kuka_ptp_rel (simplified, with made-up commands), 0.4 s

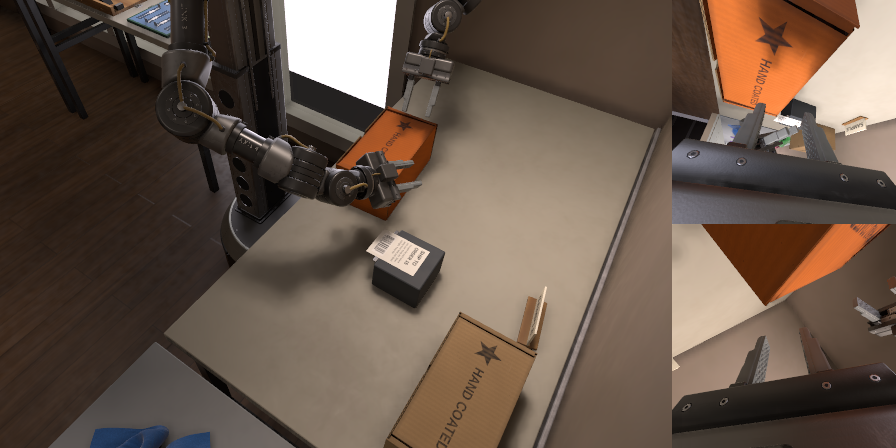R joints 28 43 -47 77 -32 27 58, 564 -223 159, 42 86 -30, -74 51 43, 39. L joints 56 16 -73 96 -58 -24 69, 485 -57 201, 13 -60 -79, 98 21 -1, 46. Torso joints 893. Base. Camera 840 -955 884, -35 54 -76, 83 55 1

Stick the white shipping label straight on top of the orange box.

R: PTP_REL {A1 -16.25, A2 -2.60, A3 15.22, A4 3.51, A5 11.83, A6 1.55, A7 13.26}
R: GRIP(34.7)
L: PTP_REL {A1 -0.32, A2 0.34, A3 0.14, A4 0.45, A5 0.51, A6 -0.11, A7 -0.36}
L: GRIP(40.3)
